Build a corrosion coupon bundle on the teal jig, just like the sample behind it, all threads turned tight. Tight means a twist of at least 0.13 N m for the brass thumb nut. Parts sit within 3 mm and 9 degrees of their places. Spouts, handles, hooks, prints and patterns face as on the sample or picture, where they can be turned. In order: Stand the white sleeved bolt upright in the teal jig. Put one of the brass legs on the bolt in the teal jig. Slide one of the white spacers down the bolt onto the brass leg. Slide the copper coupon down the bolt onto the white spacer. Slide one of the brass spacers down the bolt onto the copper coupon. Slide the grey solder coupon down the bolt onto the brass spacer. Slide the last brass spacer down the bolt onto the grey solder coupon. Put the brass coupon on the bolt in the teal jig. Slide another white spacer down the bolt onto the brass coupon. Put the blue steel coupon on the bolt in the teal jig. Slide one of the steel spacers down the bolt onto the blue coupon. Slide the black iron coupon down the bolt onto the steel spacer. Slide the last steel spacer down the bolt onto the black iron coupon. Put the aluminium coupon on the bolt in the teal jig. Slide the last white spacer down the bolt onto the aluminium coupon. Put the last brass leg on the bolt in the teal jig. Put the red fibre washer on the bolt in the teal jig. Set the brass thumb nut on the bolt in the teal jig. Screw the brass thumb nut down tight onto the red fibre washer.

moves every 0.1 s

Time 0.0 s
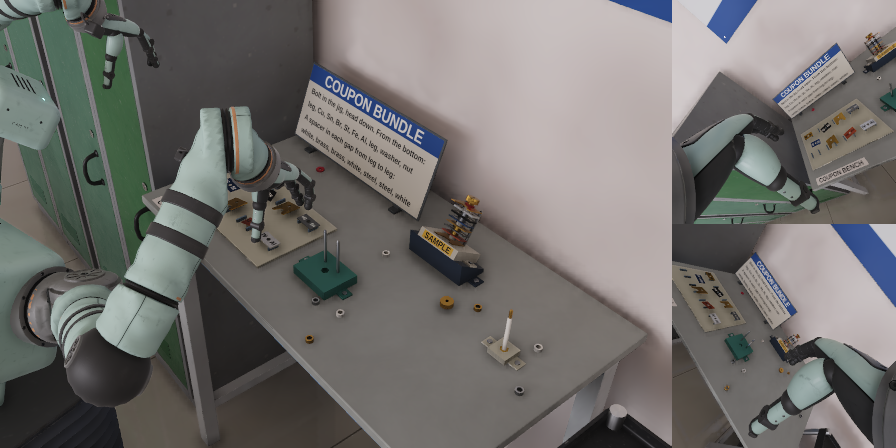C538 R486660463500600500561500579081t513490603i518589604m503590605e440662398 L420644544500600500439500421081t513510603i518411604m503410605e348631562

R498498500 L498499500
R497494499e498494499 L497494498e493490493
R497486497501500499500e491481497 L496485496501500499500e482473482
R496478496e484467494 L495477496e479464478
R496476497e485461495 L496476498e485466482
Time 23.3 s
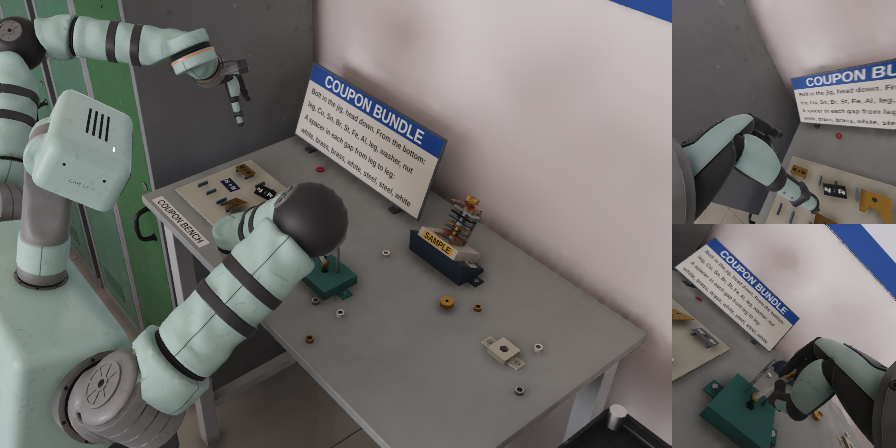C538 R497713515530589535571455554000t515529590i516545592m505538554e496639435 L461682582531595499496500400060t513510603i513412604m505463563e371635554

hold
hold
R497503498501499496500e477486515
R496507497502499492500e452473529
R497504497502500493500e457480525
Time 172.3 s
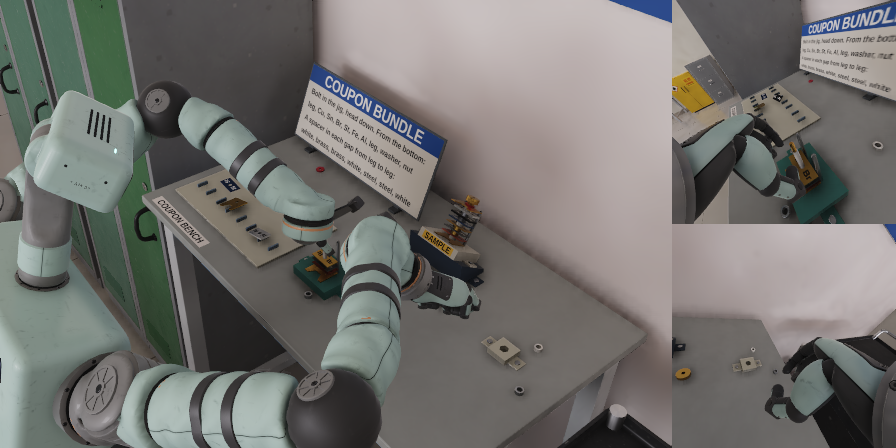C538 R545695453508593537598500478011t515523590i514556591m505537562e503648369 L498712515535591522557498418018t514482591i514439592m505464562e437648520

L508471505501510500500i500504500
L522490515501511500500t500501500
L535510523501510500500t500499500i500502500
L539523526501510499500t501496500
L536528524501510499500t500498500i500503499
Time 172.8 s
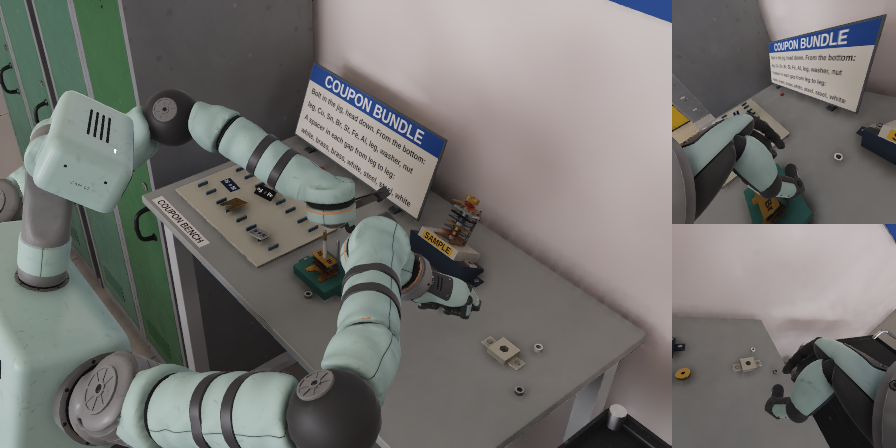C538 R545695454508593537598500478011t515523590i514556591m505537562e503648369 L514714525538591516540499408015t514480590i514443592m505464562e439652520

L529528520501508499500t500494498i501508497m500500498
L523526516501507498500t500500499i500501500m500499500
L517520512501506498500t501499501i500498501
L511514508500504499500m500500501
L505507504500502499500t500500501
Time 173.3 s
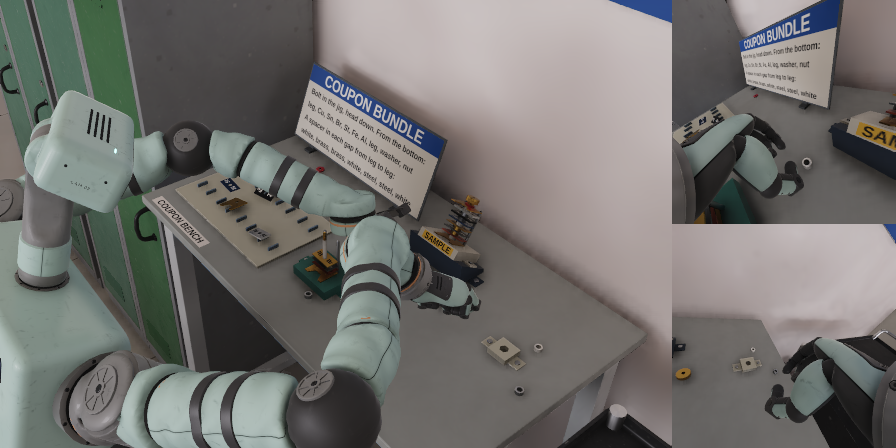C538 R545695453508593537598500478011t515523590i514556591m505537562e503648369 L525725532540591512530500405012t515478591i515444592m505463562e444665519

L500502502
hold
hold
L504507502
L509516503
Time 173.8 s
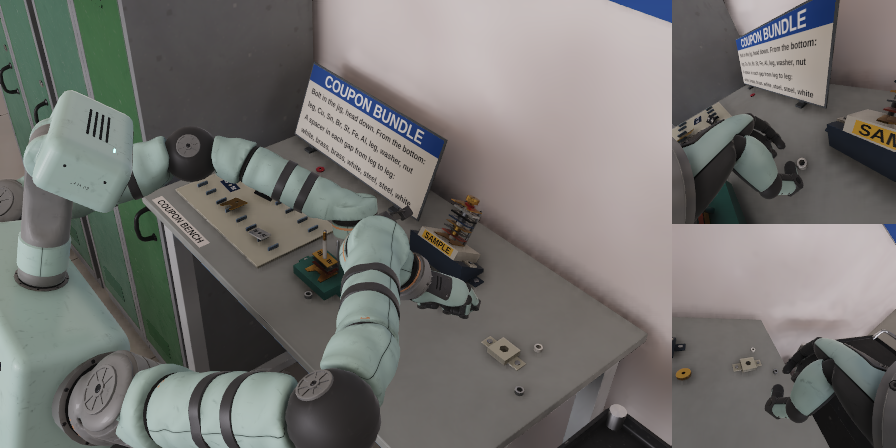C538 R545695453508593537598500478011t515523590i514556591m505537562e503648369 L527728532540591512530500405012t514478591i515443592m505464562e445668519

L509518503
L505516502
L501512501
L498508500
hold
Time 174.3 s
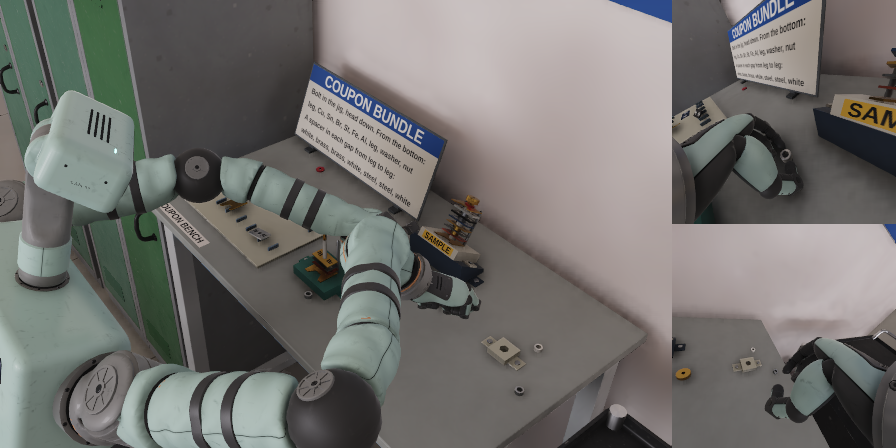C538 R545695453508593537598500478011t515523590i514556591m505537562e503648369 L529736533541591513530500405012t514478590i515444592m505464562e447676516

hold
hold
Lt500497500i500503500
L498500500t500495500i500505500
hold
Li500505500
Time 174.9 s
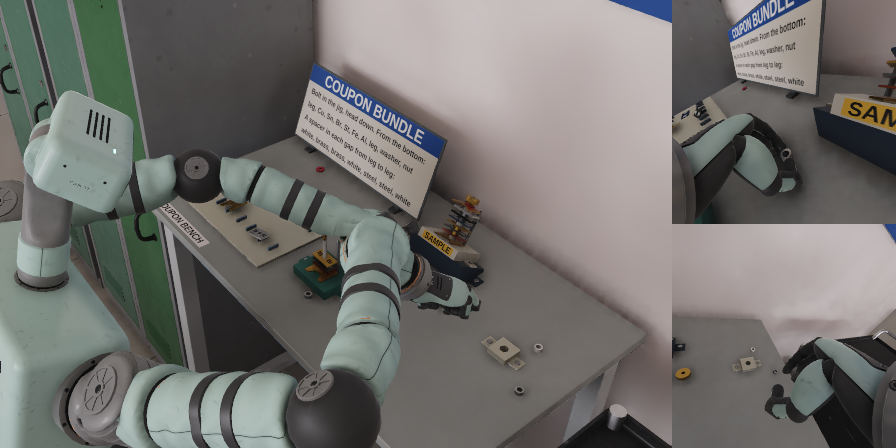C538 R545695453508593537598500478011t515523590i514556591m505537562e503648369 L529736533541591513530500405006t515474590i515448591m505464562e447676516

Li501505500
hold
Lt499502500i500501500
Lt500499499i500502499m500500498
Lt500498499m500500497
Lt500496499i500503499
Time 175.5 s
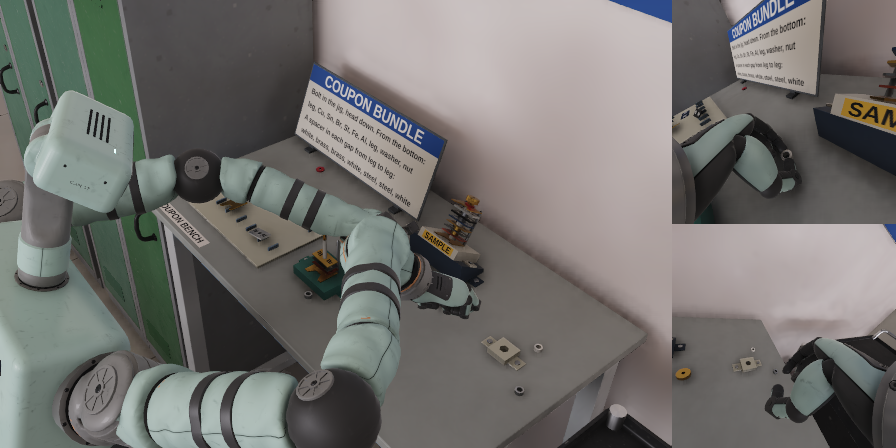C538 R545695453508593537598500478011t515523590i514556591m505537562e503648369 L529736533541591513530500405005t515474590i515451591m506464561e447676516

Lm500500497
Lm500500497
hold
hold
L498496500t500496499i500504499m500500497
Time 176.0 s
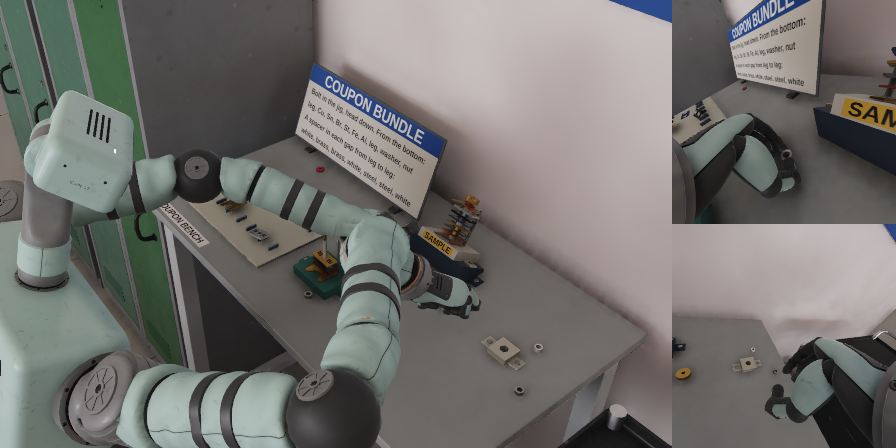C538 R545695453508593537598500478011t515523590i514556591m505537562e503648369 L529736533540591513530500405004t515473590i515451591m506464557e447676516

L498491500
L497483499500499500500t501497499
L493476497500497500500t500498500i500502499m500499500
L482470491500495500500t500498499m500500501
L472464485500492500500m500500502e490469508
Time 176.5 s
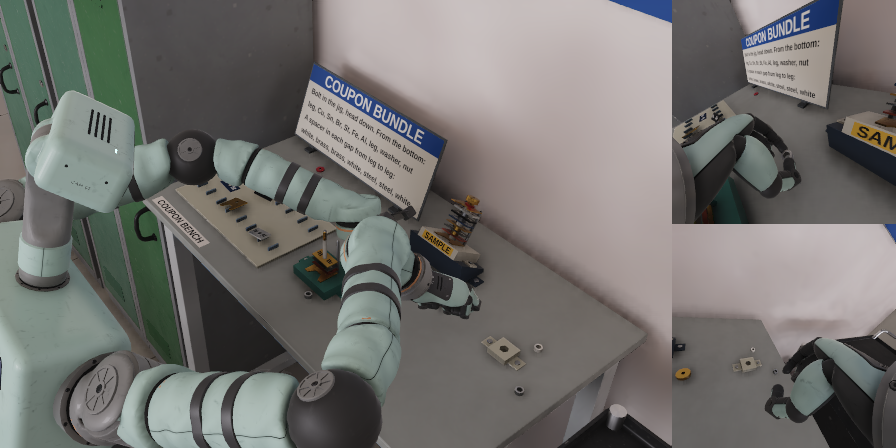C538 R545695453508593537598500478011t515523590i514556591m505537562e503648369 L525724530540590515535500406004t515473590i515451592m506463555e445668517

L466462482500490500500
L464462481500490500500
L463463480499490501500i501503498
L464465480499489501500t501496499i501504498
L465475481500489501500i501505498m500500499
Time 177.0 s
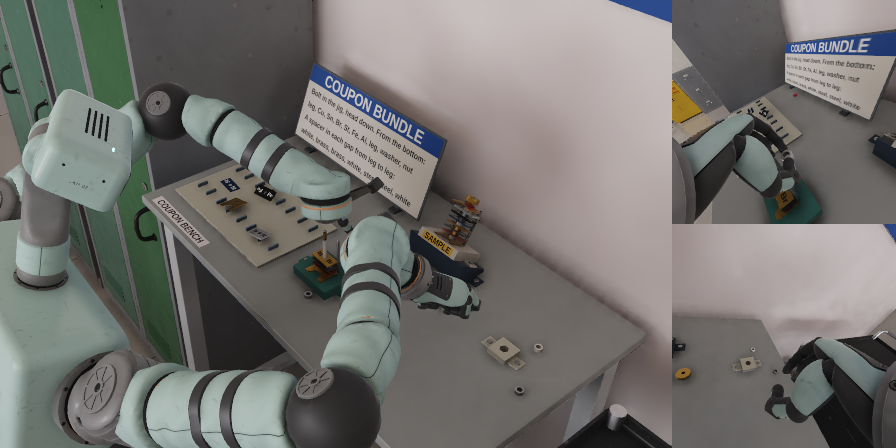C538 R545695453508593537598500478011t515523590i514556591m505537562e503647369 L506705520537590522552499415004t515473590i515451592m506463556e437648518

L467486482500490501500
L475499487500492501500m500499498
L484507492500495501500
L492506496499497501500i500504498
L497502499t500497499i500503499m500500501
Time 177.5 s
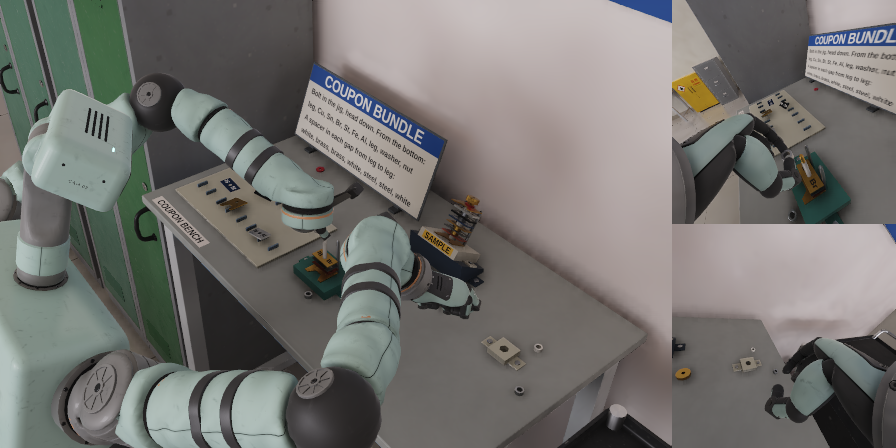C538 R545695454508593537598500478011t515523590i514556591m505537562e503647369 L497706515534591525561500420004t515474591i515451592m506462554e435643518

hold
Lm500501502
L499499501
L503500505502500502500
L506502508504500503500
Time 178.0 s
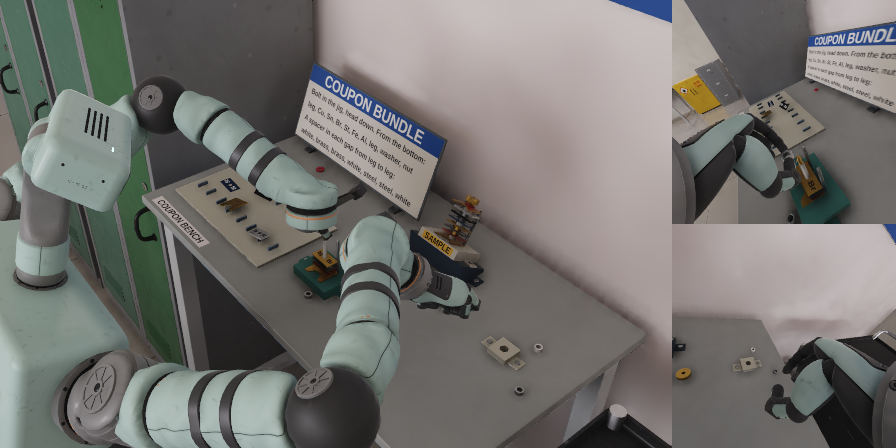C538 R545695453508593537598500478011t515523590i514556591m505537562e503647369 L498707516532591527561503421004t515473591i515451592m506463556e436644517

L505503506503500502500
L503504504
L500504502500500500500
L498505501
L498506500
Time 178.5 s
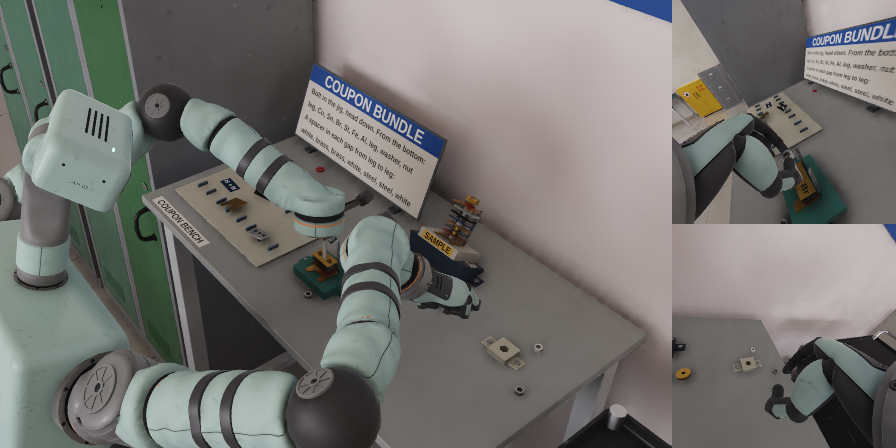C538 R545695454508593537598500478011t515523590i514556591m505537562e503647369 L500710518530591529561505421004t515473591i515451592m506463556e438647515

L499507500
L499508500
L498509500
L498512500
L499515500
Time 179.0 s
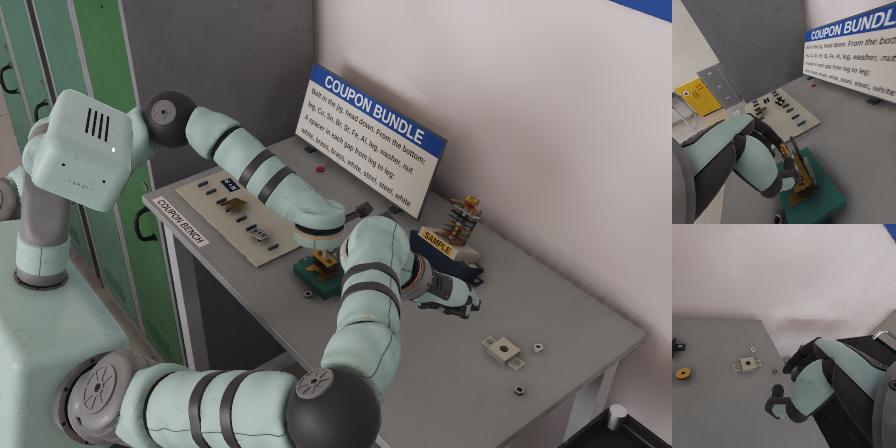C538 R545695453508593537598500478011t515523590i514556591m505537562e503647369 L500716518530591529561505421004t515473591i515451592m506463556e439650516

L499516500
L498514500
L498510501
L498506501
L498502500
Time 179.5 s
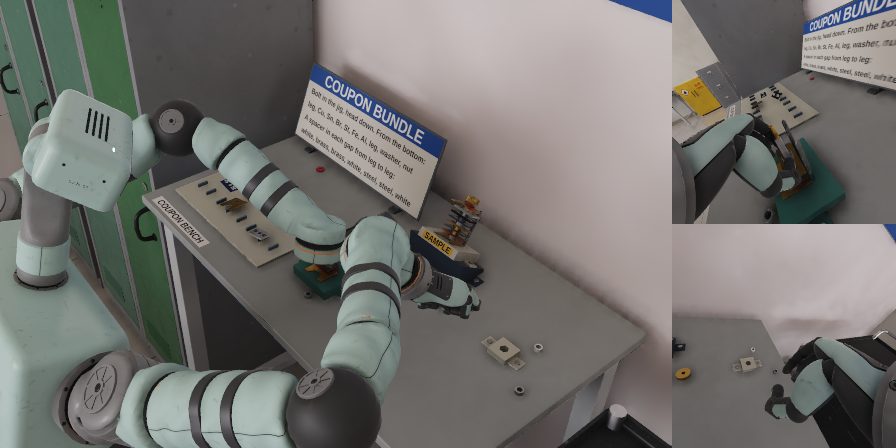C538 R545695453508593537598500478011t515523590i514556591m505537562e503647369 L500723518530591529561505421004t515473591i515451592m506463556e441655517

hold
L499499500
hold
Lt500498499i500502498
Lt500499500i500501500
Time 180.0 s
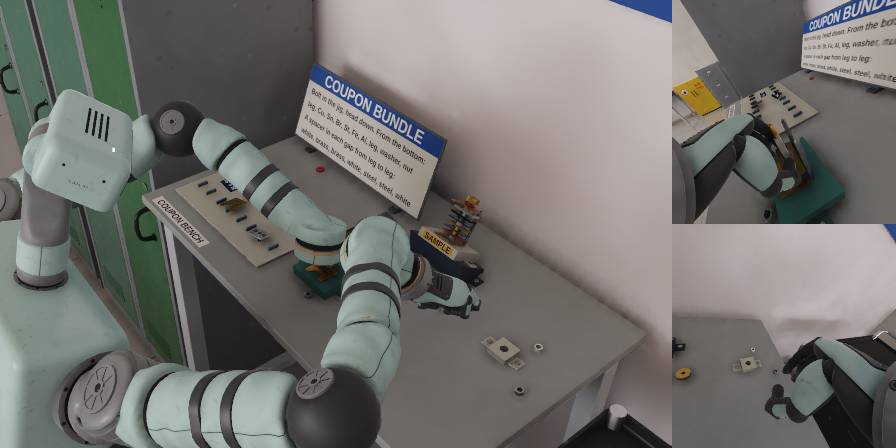C538 R545695453508593537598500478011t515523590i514556591m505537562e503647369 L500723518530591529561505421004t515474591i515451592m506463556e441655517

Lt500501500i500499500
Lt500502500i500499500
Lt500502500i500498500
Lt500503500i500497500
Lt500504500i500496500
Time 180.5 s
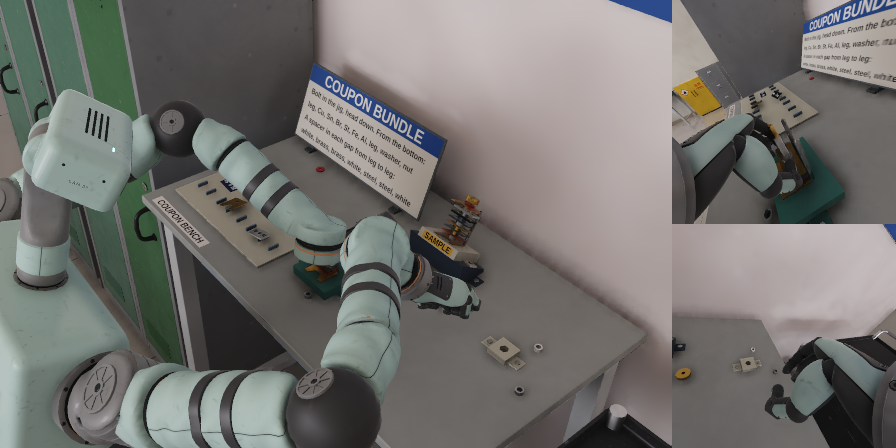C538 R545695453508593537598500478011t515523590i514556591m505537562e503647369 L500723518530591529561505421008t515476591i515448592m506463556e441655517

hold
hold
hold
hold
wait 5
L496493499t499506500i499493499m500500503
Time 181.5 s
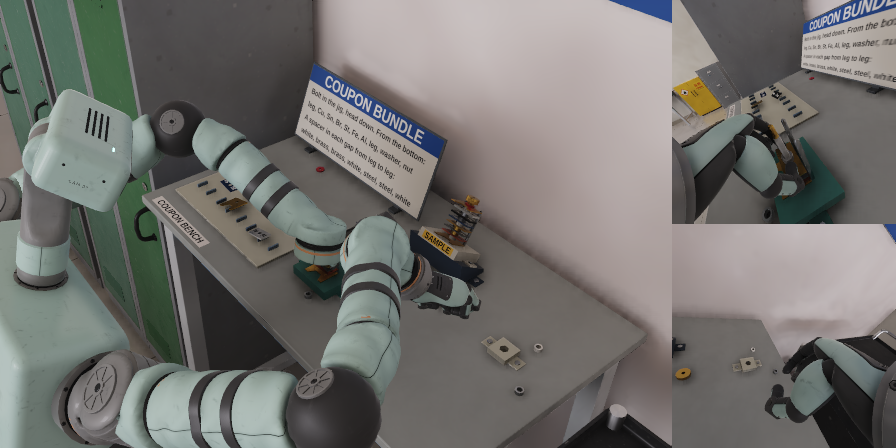C538 R545695453508593537598500478011t515523590i514556591m505537562e503647369 L500723518530591529561505421012t515479591i515446592m506463556e441655517

L494486497t497511501i498488499m500500504
L491477494t498514504i498484501m500500504
L487471495t499509502m500500503e491483502
L476475508500501500500e483482518
L466485524499501500500m500500502
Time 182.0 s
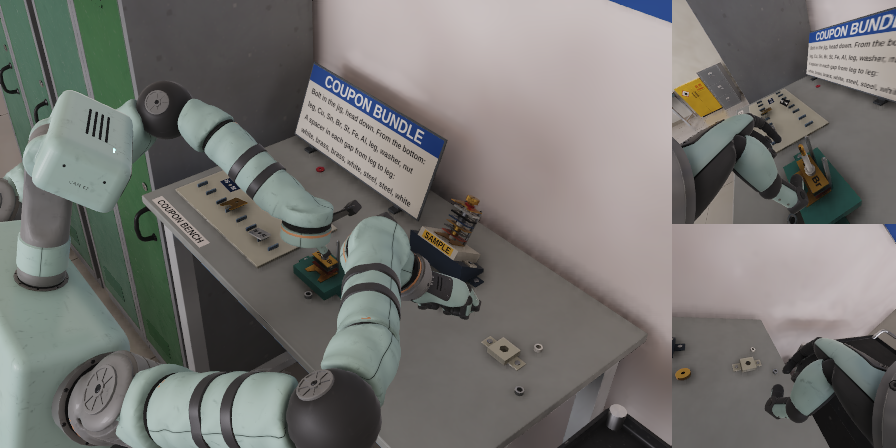C538 R545695453508593537598500478011t515523590i514556591m505537562e503648369 L493712517531591528560505420034t513492593i513429593m506464561e436646520

L463496534499501500500
L463503539
L463507540499501500500
L463508539
L463508539500500500500
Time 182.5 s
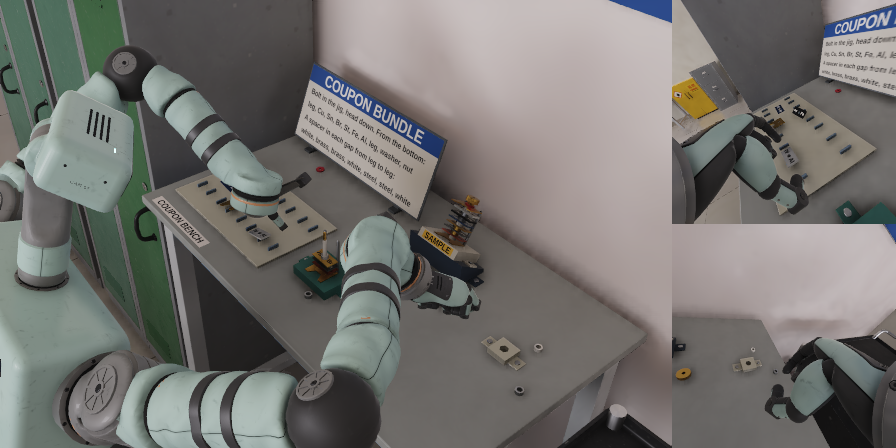C538 R545695454508593537598500478011t515523590i514556591m505537562e503648369 L474714537533591526558502418034t513493593i513429593m506464563e418642541

L463507540500500499500
L463507540
L463507539499501500500
L464507539
L467508540500501500500
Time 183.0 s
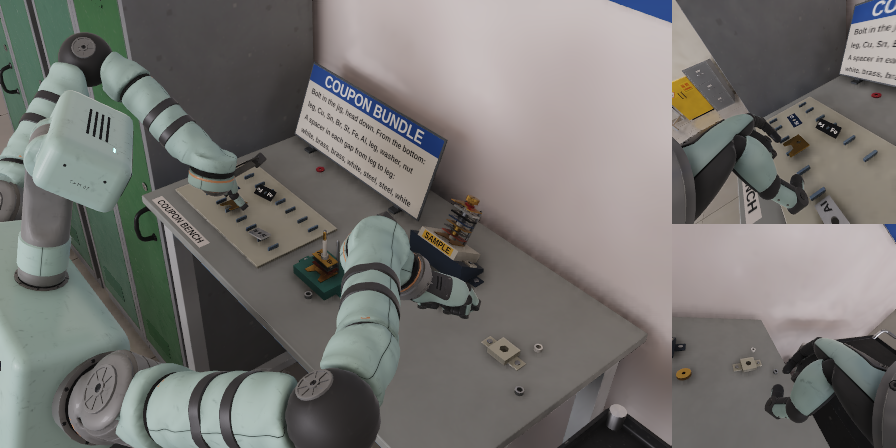C538 R545695454508593537598500478011t515523590i514556591m505537562e503648369 L454719559534591524557501418034t513493593i513429593m506464563e395643556

L473508544
L479507546500501500500
L487506544
L494506540
L499504530500500499500
